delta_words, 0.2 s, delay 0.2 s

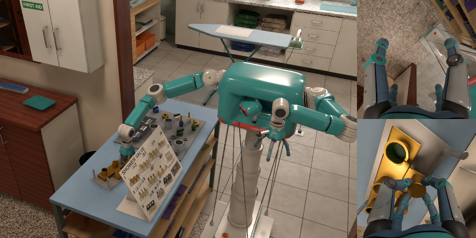R -254 1286 1488, -1 100 0, 63 0 -78, 29, tips 0 -20 123, 21 0 123, 0 22 122, -21 0 123. L 436 957 1213, 0 100 0, -91 0 41, 126, tips 0 73 123, 73 0 123, 0 -73 123, -73 0 123. Base. Camera 1348, 1 55 83, 100 -2 0

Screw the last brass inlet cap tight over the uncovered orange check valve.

R right 1 down 1 tipnear 1 cw 48 tipright 1 close 15t500517491i475501487m499475487r527501485 L right 0 B500500500
